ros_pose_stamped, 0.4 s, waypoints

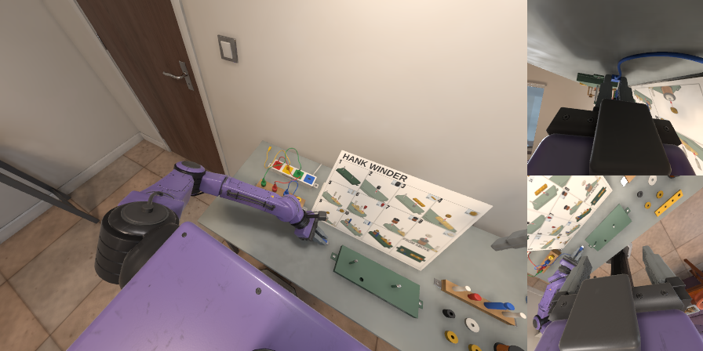R 380 -330 384, 0 0 -100, -48 -88 0, 94. L 382 -55 23, 8 -76 -64, 99 11 0, 15. Base. Camera 111 38 712, 48 30 -82, 53 -85 0
right_pose: {position: {x: 0.3804, y: -0.3298, z: 0.3839}, orientation: {x: -0.968, y: 0.250, z: 0.000, w: 0.000}}
right_gripper: {position: 0.0940}
left_pose: {position: {x: 0.3822, y: -0.0551, z: 0.0235}, orientation: {x: 0.603, y: 0.675, z: -0.283, w: 0.316}}
left_gripper: {position: 0.0148}
base: {forward: 0.0000, left: 0.0000, turn_left: 0.000}

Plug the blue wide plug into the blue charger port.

right_pose: {position: {x: 0.3805, y: -0.3298, z: 0.3840}, orientation: {x: -0.968, y: 0.250, z: 0.000, w: 0.000}}
left_pose: {position: {x: 0.3995, y: -0.0183, z: 0.1116}, orientation: {x: 0.734, y: 0.596, z: -0.174, w: 0.275}}
left_gripper: {position: 0.0004}
